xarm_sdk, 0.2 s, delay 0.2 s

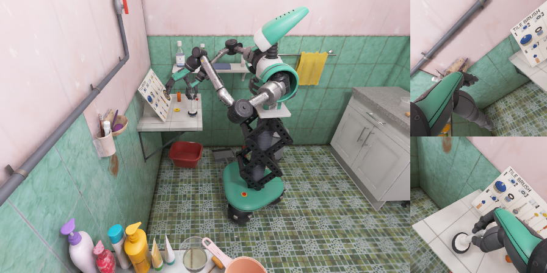R 490 -174 972, 0 5 -100, 96 29 1, 6, tips 15 34 124, 24 51 124, 7 59 125, -10 43 56, -22 42 51. L 537 203 1195, 0 0 -100, -100 0 0, 96, tips 15 12 123, 21 -106 124, 4 -106 125, -13 -107 122, -28 -104 102. Base. Camera 435 1240 1660, -2 -81 -59, -100 2 1
right.set_servo_cartesian([490.0, -174.0, 972.5, 179.2, -2.5, 107.0])
right.set_gripper_position(56)
right.move_thumb(15.3, 33.5, 124.3)
right.move_index(23.6, 51.2, 124.1)
right.move_middle(7.0, 58.5, 125.0)
right.move_ring(-9.8, 43.2, 55.7)
right.move_little(-22.0, 41.8, 50.9)
left.set_servo_cartesian([537.5, 202.6, 1195.4, 179.8, 0.0, -90.0])
left.set_gripper_position(850)
left.move_thumb(15.1, 12.0, 123.1)
left.move_index(21.1, -105.7, 124.2)
left.move_middle(4.0, -106.2, 125.3)
left.move_ring(-12.5, -106.9, 121.5)
left.move_little(-28.1, -104.4, 102.2)
base.move(0.0, 0.0, 0.0)

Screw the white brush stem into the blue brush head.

right.set_servo_cartesian([492.9, -173.7, 972.3, 179.3, -2.7, 55.8])
right.set_gripper_position(0)
right.move_thumb(15.2, 42.4, 121.9)
right.move_index(22.6, 51.2, 124.1)
right.move_middle(6.4, 52.3, 122.6)
right.move_ring(-9.9, 42.6, 56.0)
right.move_little(-21.6, 42.0, 51.2)
left.set_servo_cartesian([537.7, 203.3, 1195.1, 179.8, 0.0, -90.0])
base.move(-0.2, -0.2, 0.0)
